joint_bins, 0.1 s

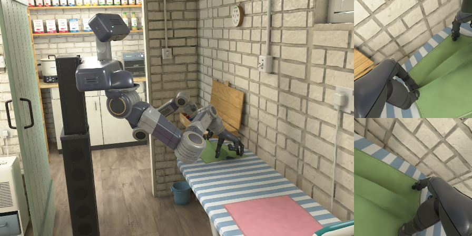R joints 30 60 -81 91 32 -77 55, 553 -83 66, -3 0 -100, 100 3 -3, 96, tips 15 -7 124, 24 101 125, 7 108 125, -10 40 66, -21 39 59. L joints 25 30 -46 105 13 -87 30, 516 103 92, 1 -13 -99, -100 2 -1, 0, tips 14 -33 123, 18 -46 124, 6 -49 122, -10 -43 56, -22 -42 51. Torso joints 568. Base. Camera -8 -1461 651, 22 94 -26, 97 -24 -3

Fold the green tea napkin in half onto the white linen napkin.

128 128 128 128 128 128 128 254 128 128 128 128 128 128 128 127 128 128 128 128 128 128 128 128 128 128 128 128 128 128 0 128 128 128 128 128 128 128 128 128 128 128 128 128 128 128 128 128 128 128
